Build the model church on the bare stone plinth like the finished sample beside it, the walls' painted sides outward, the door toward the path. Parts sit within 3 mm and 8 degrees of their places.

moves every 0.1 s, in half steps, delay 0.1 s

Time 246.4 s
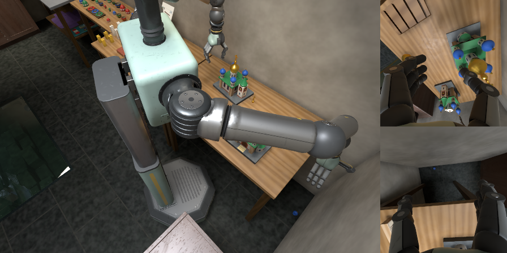C555 R637733352514598486427501432126t500424645i523574647m500574647r477574647e578619326 L522696515501599490596502527069t500544645i523457646m500458647r477457647e456598538

L466490603508464501500e456506501
L464490602508466501500e463508500
L465492600506470502500
L466492603506470502500
L466492603507472503500
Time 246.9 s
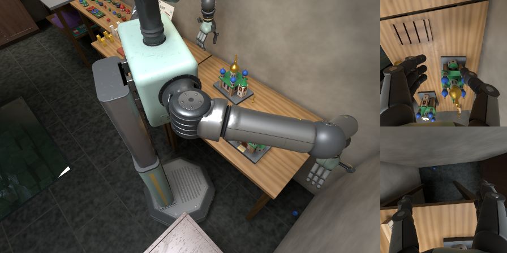C555 R637733352514598486427501432126t500424645i523574647m500574647r477574647e578619326 L513694544502600495583501555069t500544645i523457646m500458647r477457647e442601538

L467496599506474502500
L469506589506478502500
L474516574506484502500
L483520545504490502500
L492520520502494501500
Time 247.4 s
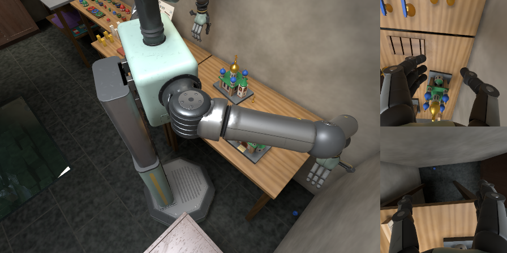C555 R637733352514598486427501432126t500424645i523574647m500574647r477574647e578619326 L504696568500600499570500571069t500544645i523457646m500458647r477457647e440603538

L498514506502496501500
L496510498e511492500
hold
hold
hold
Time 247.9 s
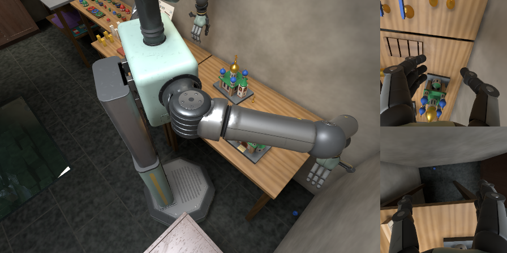C555 R637733352514598486427501432126t500424645i523574647m500574647r477574647e578619326 L504699570500600500568500573069t500544645i523457646m500458647r477457647e442603538

hold
hold
L500498496
L502496494
hold
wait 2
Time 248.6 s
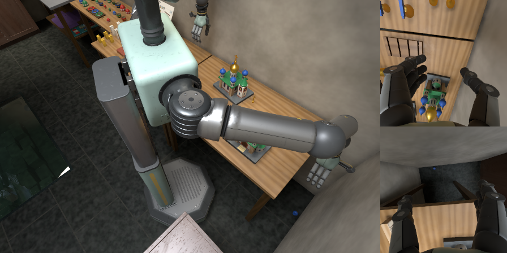C555 R637733352514598486427501432126t500424645i523574647m500574647r477574647e578619326 L504699570500600500568500573069t500544645i523457646m500458647r477457647e442603538

R498498499
R502498505503502499500
R510496517505506493500
R519492532508512490500
R528488548514518488500e498514514
R534484560519522486500e500522515
